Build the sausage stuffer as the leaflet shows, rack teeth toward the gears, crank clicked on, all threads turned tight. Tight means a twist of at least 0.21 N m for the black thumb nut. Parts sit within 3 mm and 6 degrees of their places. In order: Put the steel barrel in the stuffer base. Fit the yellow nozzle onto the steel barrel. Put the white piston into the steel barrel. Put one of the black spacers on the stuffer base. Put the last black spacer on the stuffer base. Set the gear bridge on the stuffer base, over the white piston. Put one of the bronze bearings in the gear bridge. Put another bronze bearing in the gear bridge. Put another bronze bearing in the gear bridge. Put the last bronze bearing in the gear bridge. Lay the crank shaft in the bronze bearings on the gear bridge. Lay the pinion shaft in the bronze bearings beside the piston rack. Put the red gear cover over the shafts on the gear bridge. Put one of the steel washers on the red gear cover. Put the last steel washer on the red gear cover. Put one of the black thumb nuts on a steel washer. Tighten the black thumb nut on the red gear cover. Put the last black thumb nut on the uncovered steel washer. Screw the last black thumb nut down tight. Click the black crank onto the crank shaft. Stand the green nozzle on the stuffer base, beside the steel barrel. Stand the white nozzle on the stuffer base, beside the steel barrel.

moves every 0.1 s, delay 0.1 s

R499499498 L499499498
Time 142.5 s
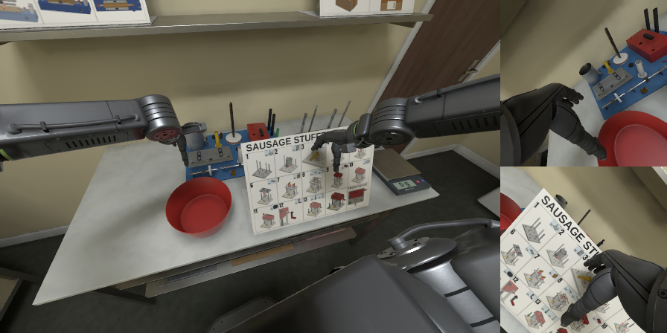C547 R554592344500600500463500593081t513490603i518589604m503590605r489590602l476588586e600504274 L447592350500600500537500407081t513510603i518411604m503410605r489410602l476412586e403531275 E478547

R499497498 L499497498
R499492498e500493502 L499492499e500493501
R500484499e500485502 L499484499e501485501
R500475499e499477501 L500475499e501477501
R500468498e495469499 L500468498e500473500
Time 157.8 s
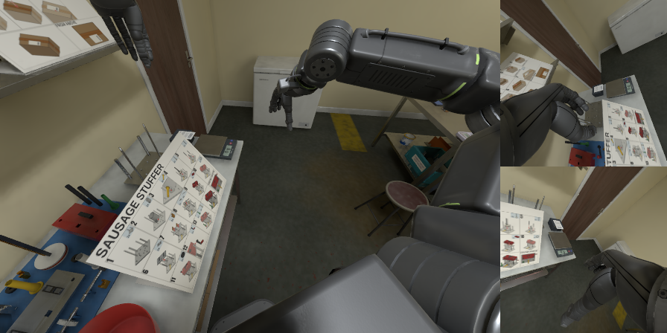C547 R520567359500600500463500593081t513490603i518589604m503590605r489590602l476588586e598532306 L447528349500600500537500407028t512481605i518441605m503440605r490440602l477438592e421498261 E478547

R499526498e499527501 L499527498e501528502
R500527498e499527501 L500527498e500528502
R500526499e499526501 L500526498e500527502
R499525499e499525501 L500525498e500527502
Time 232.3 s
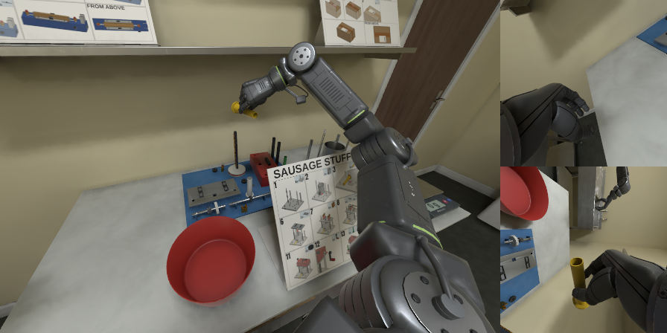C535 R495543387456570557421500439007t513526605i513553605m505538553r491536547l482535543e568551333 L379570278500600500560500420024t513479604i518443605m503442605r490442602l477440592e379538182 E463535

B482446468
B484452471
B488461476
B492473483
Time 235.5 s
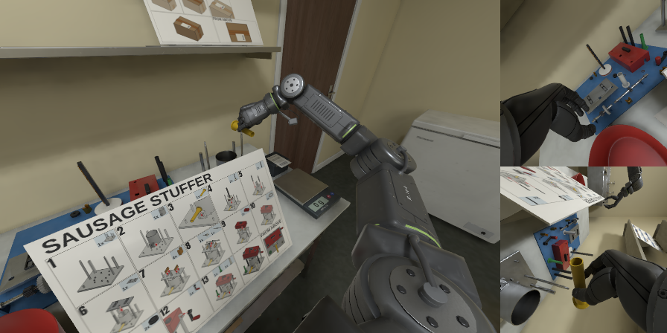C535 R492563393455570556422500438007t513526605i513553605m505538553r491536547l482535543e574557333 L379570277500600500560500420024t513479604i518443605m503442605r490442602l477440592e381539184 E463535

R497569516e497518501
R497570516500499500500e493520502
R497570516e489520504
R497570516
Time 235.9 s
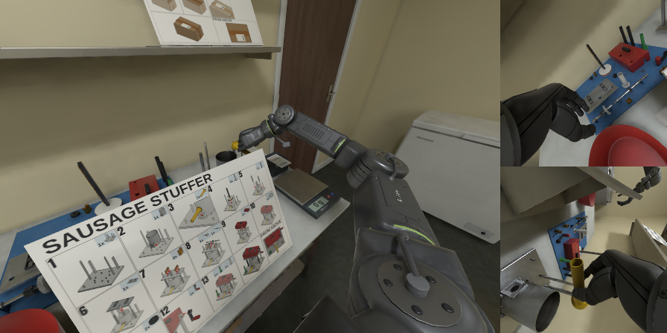C535 R491586398455570556422500437007t513526605i513553605m505538553r491536547l482535543e573564333 L379570277500600500560500420024t513479604i518443605m503442605r490442602l477440592e381539184 E463535

R497569516
R497569516
R497568515501500500500
R497561513
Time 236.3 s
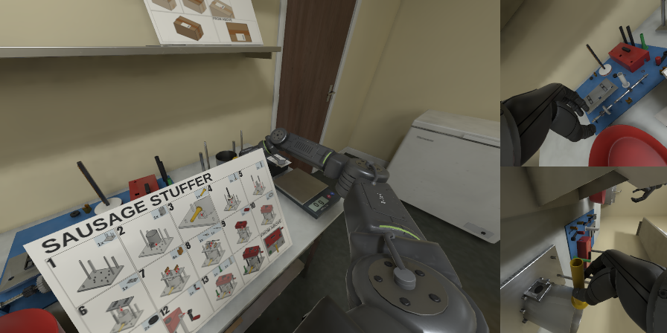C535 R490608404454570555423500437007t513526605i513553605m505538553r491536547l482535543e568571334 L379570277500600500560500420024t513479604i518443605m503442605r490442602l477440592e381539184 E463535

R497550511
R498532506501500499500
R499516502
R500505500
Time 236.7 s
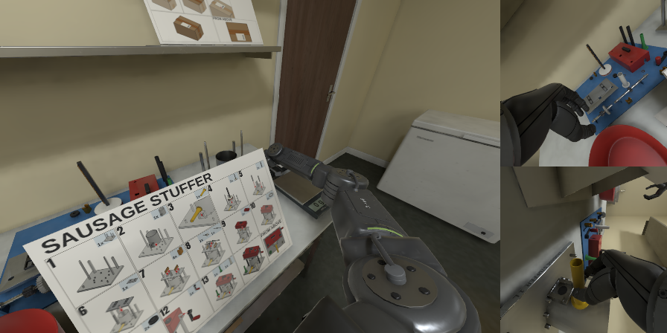C535 R489624408454569556423500436007t513526605i513553605m505538553r491536547l482535543e560579335 L379570277500600500560500420024t513479604i518443605m503442605r490442602l477440592e381539184 E463535

hold
R501499499500500500500
R500499499
hold
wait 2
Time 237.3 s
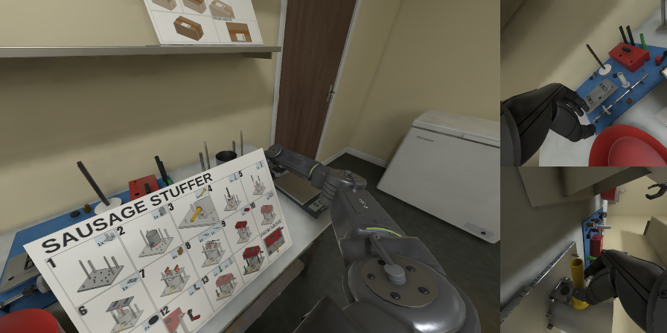C535 R489625408455570556423501436007t513526605i513553605m505538553r491536547l482535543e559580336 L379570277500600500560500420024t513479604i518443605m503442605r490442602l477440592e381539184 E463535

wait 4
R500499498
R499499497500499500500
R499500495
R498500494499499499500
R499501495499499499500t500513496
R499503496
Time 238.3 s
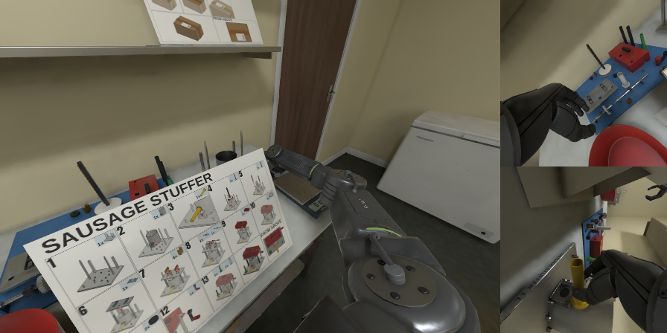C535 R489625407454570555423501436007t513526605i513553605m505538553r491536547l482535543e560580335 L379570277500600500560500420024t513479604i518443605m503442605r490442602l477440592e381539184 E463535

R500505497
R500506498
R500506499
R500505500
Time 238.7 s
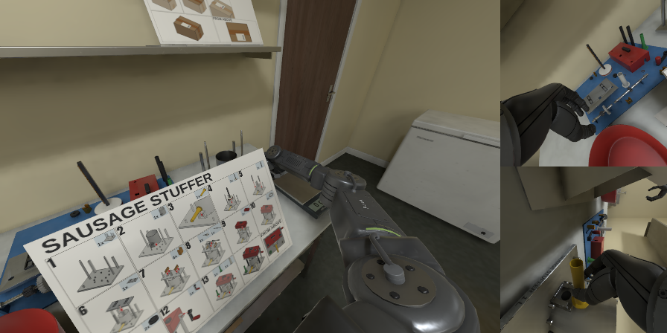C535 R488627406454571554424501435007t512526605i513553605m505538553r491536547l482535543e559580335 L379570277500600500560500420024t513479604i518443605m503442605r490442602l477440592e381539184 E463535

R499503500
R499502500
R499501500
R499501501
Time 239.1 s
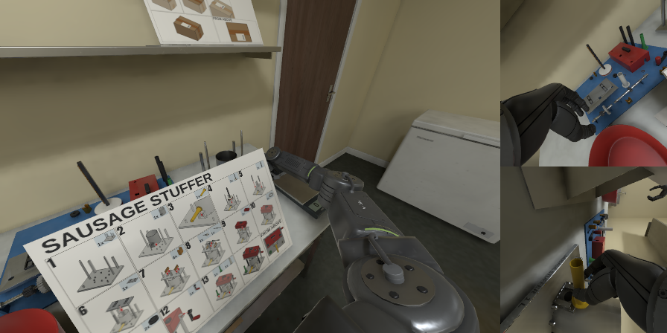C535 R488628407454571554424501435007t512526605i513553605m505538553r491536547l482535543e558581335 L379570277500600500560500420024t513479604i518443605m503442605r490442602l477440592e381539184 E463535

hold
R499500501
R499501500
R499501500
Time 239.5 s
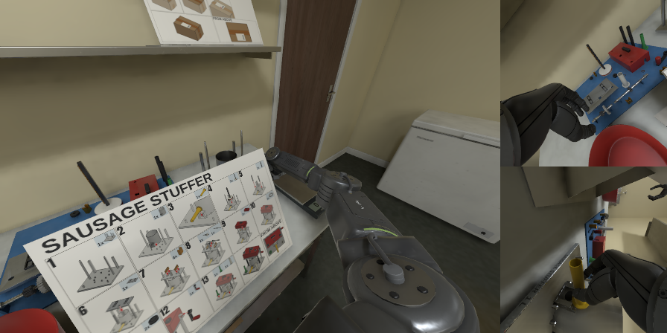C535 R488629407454571554424501435007t512526605i513553605m505538553r491536547l482535543e557582336 L379570277500600500560500420024t513479604i518443605m503442605r490442602l477440592e381539184 E463535

R499502500
R500503500
R500504500
R501504499
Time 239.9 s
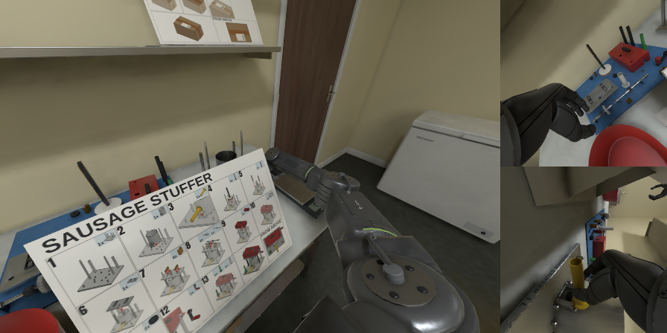C535 R487629407454571554424501435007t513526604i513553605m505538553r491536547l482535543e556582336 L379570277500600500560500420024t513479604i518443605m503442605r490442602l477440592e381539184 E463535

R501503498e498498501
hold
hold
hold
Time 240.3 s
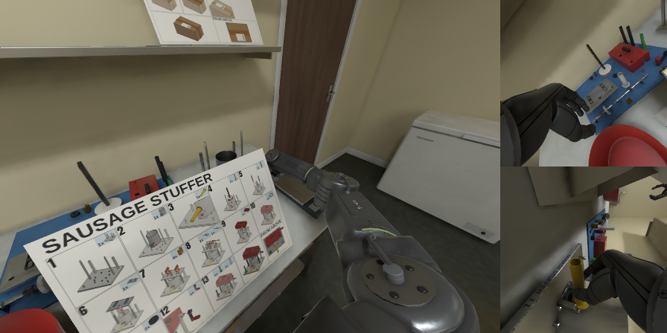C535 R488631407454570554424501435007t513526604i513553605m505538553r491536547l482535543e556582336 L379570277500600500560500420024t513479604i518443605m503442605r490442602l477440592e381539184 E463535

Rt502512496
hold
hold
hold
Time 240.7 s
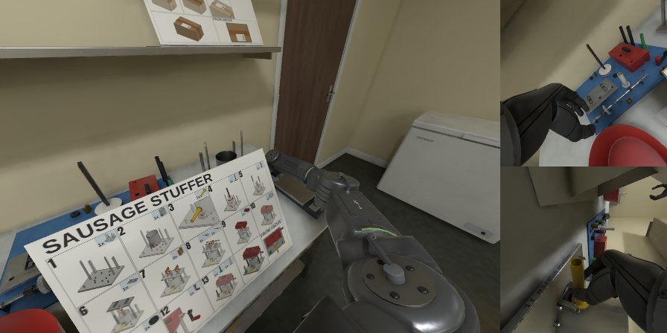C535 R488631407454571554424501435007t513526604i513553605m505538553r491536547l482535543e556582336 L379570277500600500560500420024t513479604i518443605m503442605r490442602l477440592e381539184 E463535

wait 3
Rt501510497i501490497
Rt500504499i500496499
Rt500499500i500501500
Rt500499500
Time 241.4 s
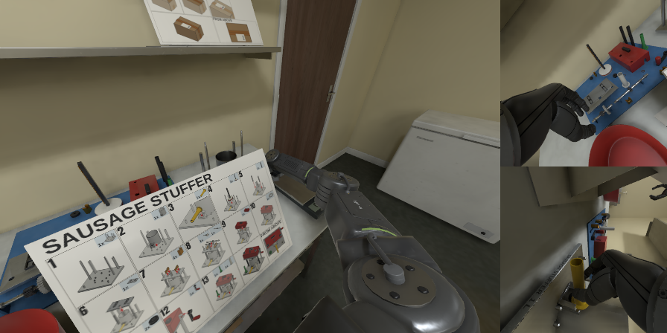C535 R488631407454571554424501435008t513525604i513554605m505538553r491536547l482535543e556582336 L379570277500600500560500420024t513479604i518443605m503442605r490442602l477440592e381539184 E463535

Rt500499500i500502500
Rt500498500i500502500
Rt500495500i500504500
Rt500492500i500507500m500499504r500499504l500499503
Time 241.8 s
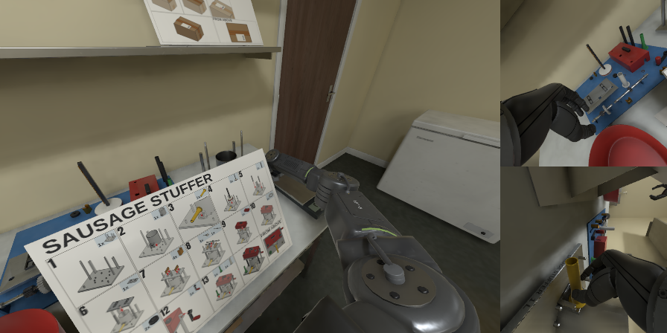C535 R488631407454571554424501435011t513523604i513556605m505538553r491536547l482535543e556582336 L379570277500600500560500420024t513479604i518443605m503442605r490442602l477440592e381539184 E463535

Rm500498506r500499503
Rm500499506r501498504l501498505
Rm500500505r500499504l501499503
Rm500500504l500500502
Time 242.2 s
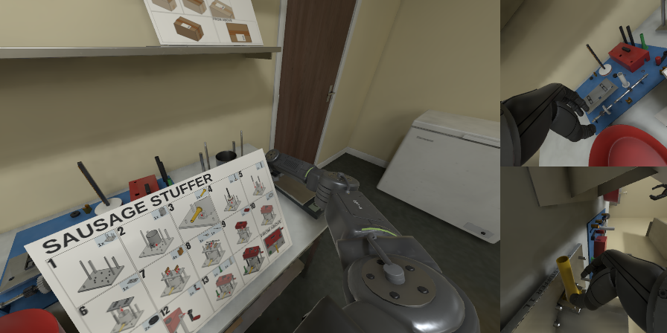C535 R488631407454571554424501435021t513516604i513563605m505536559r492534551l482533547e556582336 L379570277500600500560500420024t513479604i518443605m503442605r490442602l477440592e381539184 E463535

Rr500501503l500500502
Rr500500502
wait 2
R500492499
R499486499t500503500i500497500
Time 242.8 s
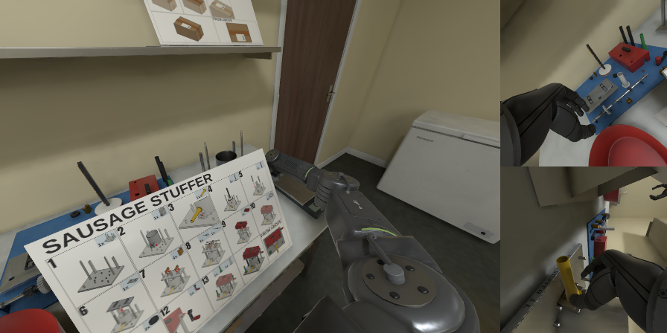C535 R488631407454571554424501435021t513516604i513563605m505536562r492534555l482533550e556582336 L379570277500600500560500420024t513479604i518443605m503442605r490442602l477440592e381539184 E463535

R497479502501500502500t500505500i500495500
R493477506503500503500t500505500i500495500
R490478511505500504500t500504500i500495500
R487482513506500504500t500504500i500495500
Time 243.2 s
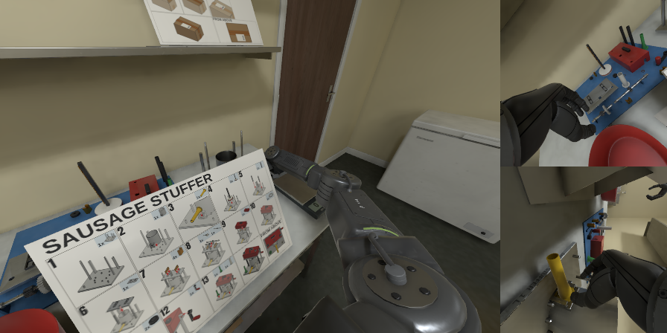C535 R487626408454569555424500435015t513520604i513559605m505536562r492534555l482533550e557580336 L379570277500600500560500420024t513479604i518443605m503442605r490442602l477440592e381539184 E463535

R488488514t500504500i500495500
R489494512503500502500t500504500i500495500
R491498510t499504500i500494500
R493500507501500501500t499504500i500494500
